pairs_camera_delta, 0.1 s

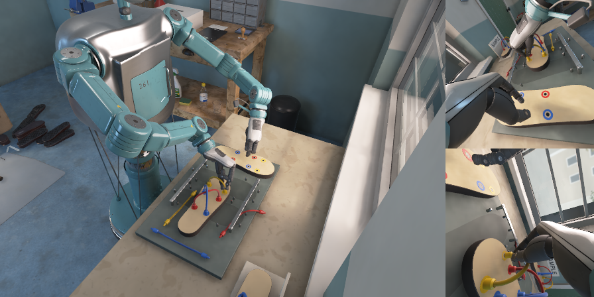R 6 130 987, -1 98 22, 95 8 -31, 0, tips 14 42 126, 16 55 127, 6 45 63. L 98 10 1129, -18 75 64, -5 -66 75, 9, tips 15 -30 125, 16 -64 126, 7 -44 75. Base. Camera 817, 3 -76 -65

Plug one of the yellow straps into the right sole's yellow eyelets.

R: position x=-2 y=+9 z=+7 rotation rx=+4.4 ry=-0.4 rz=+0.7 thumb thumb_x=+3 thumb_y=+24 thumb_z=-9 index index_x=+4 index_y=-24 index_z=-10 middle middle_x=+0 middle_y=+0 middle_z=+0 | L: position x=+0 y=+1 z=+0 grip=+1 thumb thumb_x=+0 thumb_y=+1 thumb_z=+0 index index_x=+0 index_y=+0 index_z=+0 middle middle_x=+0 middle_y=+0 middle_z=+0
